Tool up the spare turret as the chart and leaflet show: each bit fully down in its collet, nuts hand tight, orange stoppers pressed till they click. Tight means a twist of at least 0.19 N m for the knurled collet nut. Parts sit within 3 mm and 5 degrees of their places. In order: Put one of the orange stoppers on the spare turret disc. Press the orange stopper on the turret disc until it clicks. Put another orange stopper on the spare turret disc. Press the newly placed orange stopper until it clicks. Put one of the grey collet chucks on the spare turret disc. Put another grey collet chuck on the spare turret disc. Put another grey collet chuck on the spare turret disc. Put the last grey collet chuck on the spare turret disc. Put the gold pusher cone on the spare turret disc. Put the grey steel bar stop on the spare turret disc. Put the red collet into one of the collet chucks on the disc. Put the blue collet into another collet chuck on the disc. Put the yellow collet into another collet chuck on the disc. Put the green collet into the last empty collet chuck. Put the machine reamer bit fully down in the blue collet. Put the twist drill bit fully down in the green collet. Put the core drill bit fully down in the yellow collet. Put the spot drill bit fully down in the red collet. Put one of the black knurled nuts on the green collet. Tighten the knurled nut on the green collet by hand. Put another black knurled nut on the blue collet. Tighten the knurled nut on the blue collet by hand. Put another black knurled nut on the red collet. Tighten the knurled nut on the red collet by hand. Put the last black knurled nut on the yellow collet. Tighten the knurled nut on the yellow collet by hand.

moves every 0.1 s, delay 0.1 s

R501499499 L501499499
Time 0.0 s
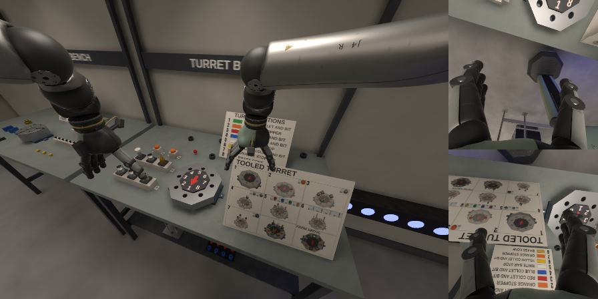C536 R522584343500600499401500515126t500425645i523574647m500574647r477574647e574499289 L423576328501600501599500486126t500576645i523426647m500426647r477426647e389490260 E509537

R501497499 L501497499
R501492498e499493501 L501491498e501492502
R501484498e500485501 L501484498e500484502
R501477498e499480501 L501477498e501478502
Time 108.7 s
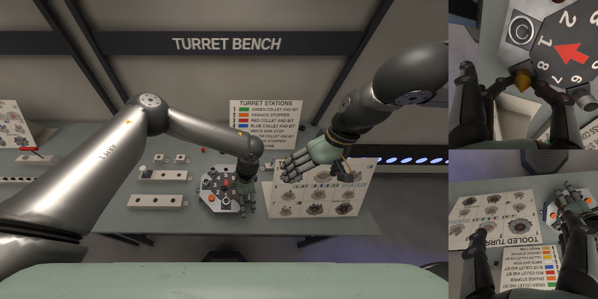C550 R566598311500600499400500499126t500425645i523574647m500574647r477574647e628511274 L520661321499600495470505595020t500519644i523413642m500481646r477422645e456553321 E500550

L499502499
L499500499
Lt500470485m500547467
hold
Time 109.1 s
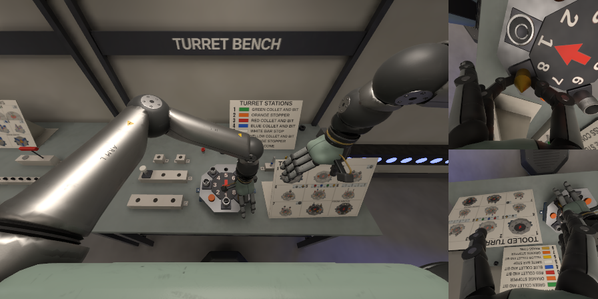C550 R567598311500600499400500499126t500425645i523574647m500574647r477574647e628511275 L520662321499600495470505595020t500519644i523413642m500481646r477422645e456553321 E500550

hold
L499498499
hold
hold
hold
L499498499
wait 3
L499500499t500478491i500499499m500536480
L499501499t500493498m500512496
Lt500501500i500499500m500500501
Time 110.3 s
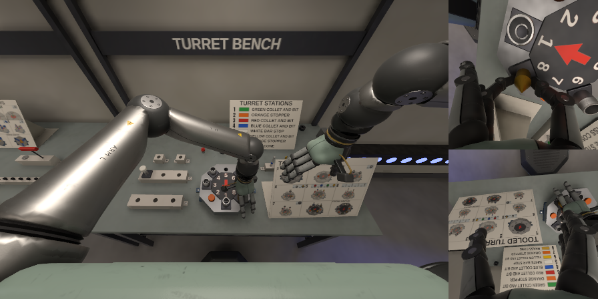C550 R566598311500600499400500499126t500425645i523574647m500574647r477574647e628511274 L520661321499600495470505595020t500519644i523414642m500481646r477422645e456553321 E500550

Lm500499500
Lt500501500
L499501498499501500500m500500499
Lt500503500i500500501m500498500
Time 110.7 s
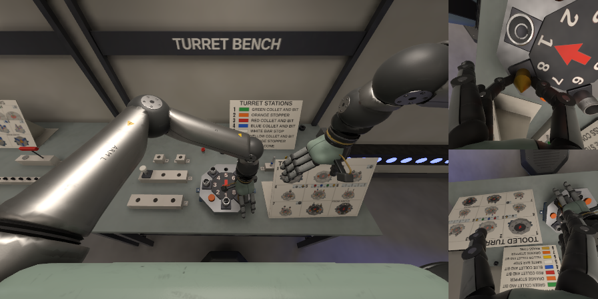C550 R567598311500600499400500499126t500425645i523574647m500574647r477574647e628511275 L520662321499600495470505595025t500521644i523414642m500478647r477422645e456554321 E500550

Lt500507500i500494496m500494500r500491495
Lt500509500i500490493r500486492
Lt500505500i500494495r500482489
L499496499t500502500i500490492m500499500r500486491
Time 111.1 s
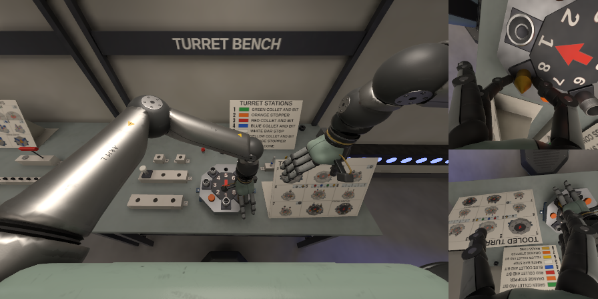C550 R566598311500600499400500499126t500425645i523574647m500574647r477574647e628511275 L520662321499600494471505596035t500526645i523410639m500474647r477415641e456554321 E500550

L499482500t500503500i500491493m500497500
L497467501t500504500m500496500r500494496
L485463503r500495496
L472466506501500500500i500498498
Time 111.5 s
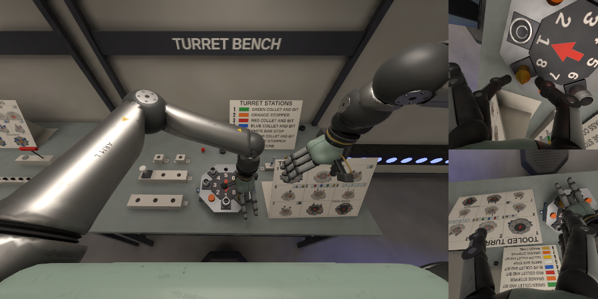C550 R566598311500600499400500499126t500425645i523574647m500574647r477574647e628511274 L520655321499600494471505596042t500530645i523399631m500471647r477401632e454549321 E500550

L460477510
L451488513r500497497
L447495514r500497498e455489497
L448498514500501500500
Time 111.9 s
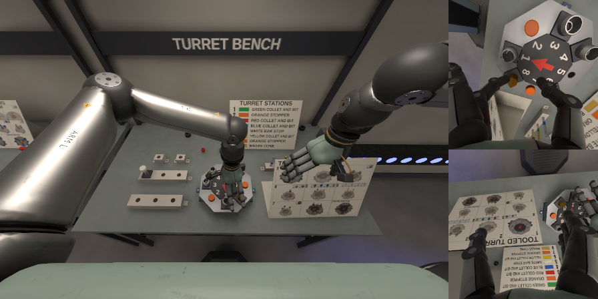C550 R566598311500600499400500499126t500425645i523574647m500574647r477574647e628511275 L504644325500600495471504596045t500532645i523399631m500469647r477400632e438542322 E500550

L449499513501501500500
L449499512
L448499513
L447499514
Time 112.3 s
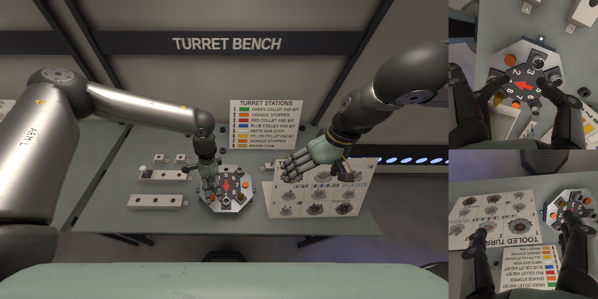C550 R567598311500600499400500499126t500425645i523574647m500574647r477574647e628511274 L482644331500600496472504596046t500532645i523399631m500469647r477398630e418538318 E500550

L448499514501501500500e463495484
L449500514e468495484
L448500514e469497483
L448499514
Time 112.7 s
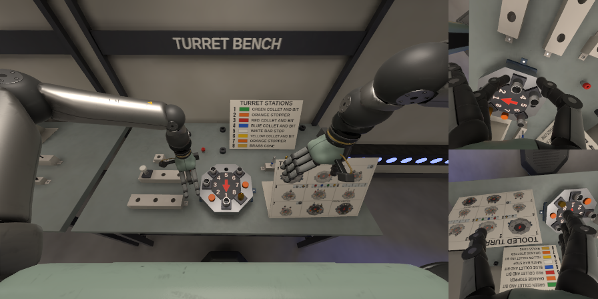C550 R567598311500600499400500499126t500425645i523574647m500574647r477574647e628511274 L457644338500600497473503596046t500532645i523399631m500469647r477398629e398536308 E500550

L449499513501500500500
L448499513
L449500513501501500500
L449500514
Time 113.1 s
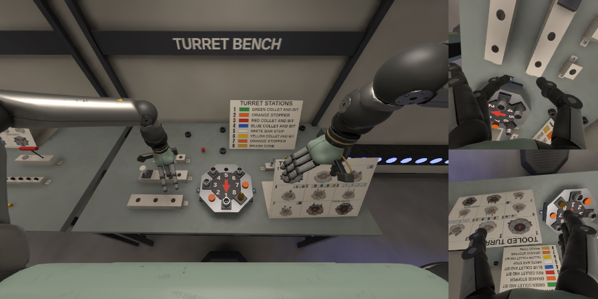C550 R567598311500600499400500499126t500425645i523574647m500574647r477574647e629511274 L437644343500600498473502596046t500532645i523399631m500469647r477398629e388536301 E500550

L449500514e482508485
L449500514501500501500
L449504513
L453507513
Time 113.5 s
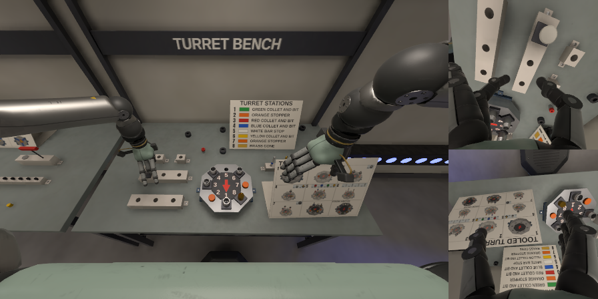C550 R567598311500600499400500499126t500425645i523574647m500574647r477574647e629511274 L411644350500600499474501597046t500532645i523399631m500469647r477398629e379539293 E500550

L464513510501501500500e495513497
L476517506e498516500
L488513501
hold
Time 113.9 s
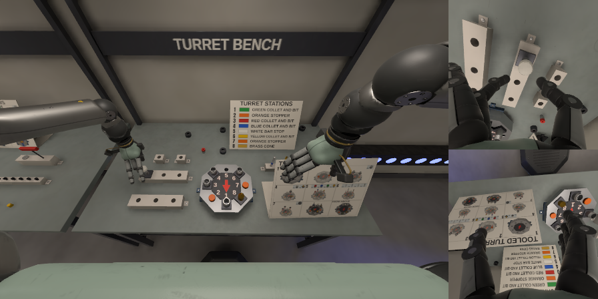C550 R567598311500600499400500499126t500425645i523574647m500574647r477574647e629511274 L398650354501600499475501597046t500532645i523399631m500469647r477398629e377544292 E500550

hold
hold
hold
L500499500
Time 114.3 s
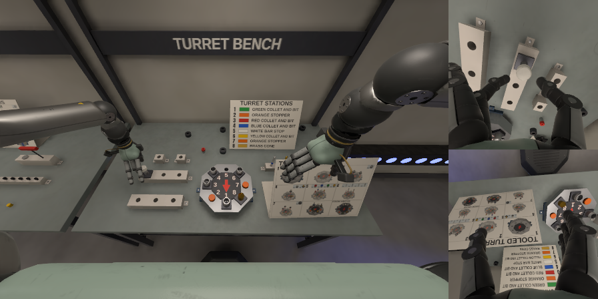C550 R567598311500600499400500499126t500425645i523574647m500574647r477574647e629511274 L397651354500600500475501597046t500532645i523399631m500469647r477398629e377544292 E500550

L500502500i500498498m500502499
L500507499t500495499i500499499m500509498r500502501
L500511499500499500500t500499500i500498498m500501500r500499500
L500513499t500497500i500498498m500504500r500499500
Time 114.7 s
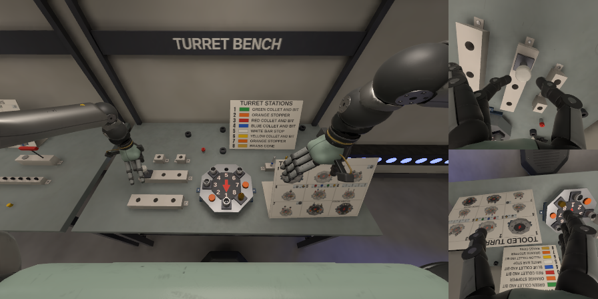C550 R567598311500600499400500499126t500425645i523574647m500574647r477574647e629511274 L397653354500600499475501597039t500531644i523400631m500474646r477399630e378545292 E500550

L500512499501499500500t500500501i500497497m500497501
L500510498
L500506498
L500502499r500498498
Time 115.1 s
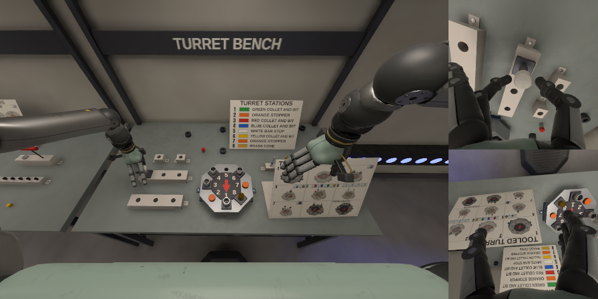C550 R567598311500600499400500499126t500425645i523574647m500574647r477574647e629511274 L397658354500600500474500596041t500530645i523400631m500472647r477399631e378548293 E500550

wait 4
L501499499
hold
hold
hold
Lt500496500i500497498m500504500r500498498
Lt500493500m500507500
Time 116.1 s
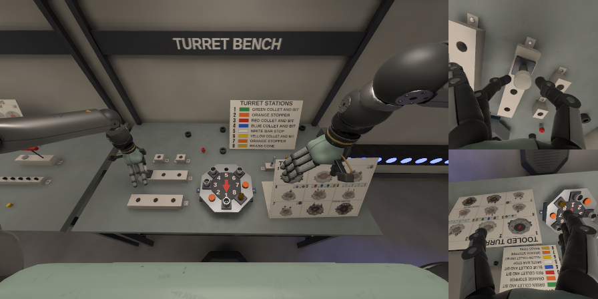C550 R567598311500600499400500499126t500425645i523574647m500574647r477574647e629511274 L397659354500600500474500596041t500530645i523400631m500471647r477399631e378548293 E500550

Lt500490500m500510500
Lr500498498
Lt500492497i500502501m500512496r500499499
Lt500481492i500506505m500530486r500501501
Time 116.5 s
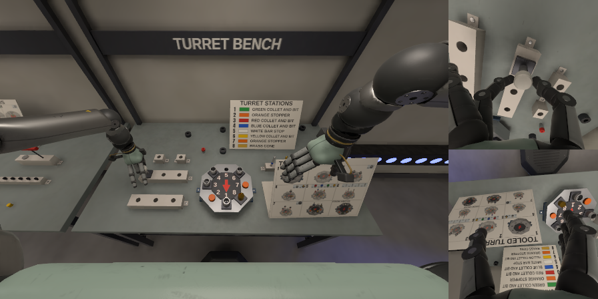C550 R567598311500600499400500499126t500425645i523574647m500574647r477574647e629511274 L397659354500600500474500596027t500523645i523398630m500478647r477400632e378548293 E500550

L501499499t500470484i500506505m500544472r500504503
Lt500469484i500506505m500545471r500506505
Lt500468483i500506505m500546470r500507505
Li500507505r500507505
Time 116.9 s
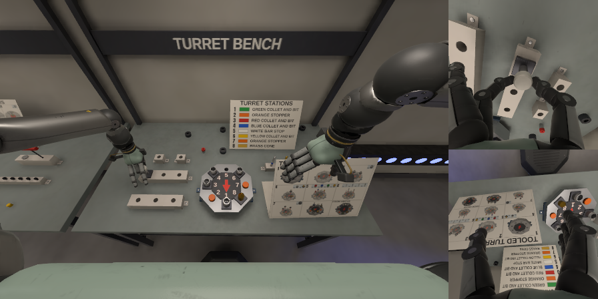C550 R567598311500600499400500499126t500425645i523574647m500574647r477574647e629511274 L397659354500600500474500596024t500521644i523405635m500479646r477405635e378548293 E500550

Li500507504r500506504
Li500507504r500506504
Li500507504r500505503
Li500507504r500504502
